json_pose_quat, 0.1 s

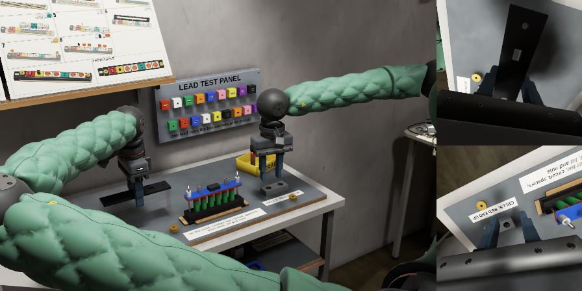R 681 -177 105, 0 1 -100, 35 94 1, 37. L 835 172 100, 0 0 -100, 98 -18 0, 41. Camera -71 626 656, 72 -58 -39, -64 -77 -3
{"right": {"position": [0.681, -0.177, 0.105], "rotation": [0.002, 0.175, 0.985, 0.003], "gripper": 0.037}, "left": {"position": [0.835, 0.172, 0.100], "rotation": [0.000, 0.768, 0.640, -0.001], "gripper": 0.041}}

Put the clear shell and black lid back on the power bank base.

{"right": {"position": [0.666, -0.201, 0.085], "rotation": [0.001, -0.025, 1.000, 0.003]}, "left": {"position": [0.834, 0.172, 0.110], "rotation": [-0.001, 0.768, 0.640, -0.001], "gripper": 0.037}}
